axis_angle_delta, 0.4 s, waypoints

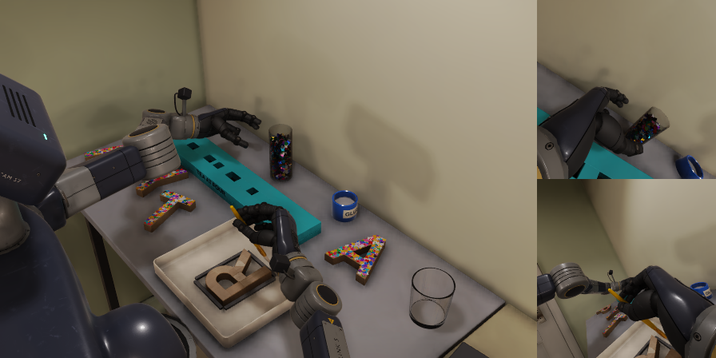R 453 55 189, -23 96 -17, 84 28 47, 4, tips 16 35 125, 21 55 126, 4 53 125, -13 52 122, -28 50 109. L 734 361 118, 49 -79 -38, -85 -53 0, 84, tips 15 2 124, 24 -96 126, 6 -96 125, -10 -40 66, -21 -39 59. Base. Camera -89 -632 926, 53 60 -59, 73 -68 -2

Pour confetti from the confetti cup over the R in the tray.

right position: -1.0 0.0 -2.9; rotation: 0.74 -0.27 0.62 1.0; gripper: 0.0; thumb: -0.1 1.7 -0.6; index: -0.1 -0.9 -0.3; middle: 0.1 -0.5 -0.2; ring: 0.0 -0.2 -0.1
left position: 0.0 0.0 0.0; gripper: 8.4; thumb: 0.0 0.0 0.0; index: 0.0 0.1 0.0; middle: 0.0 0.0 0.0; ring: 0.0 0.0 0.0; little: 0.0 0.0 0.0
base: 0.0 0.0 0.0
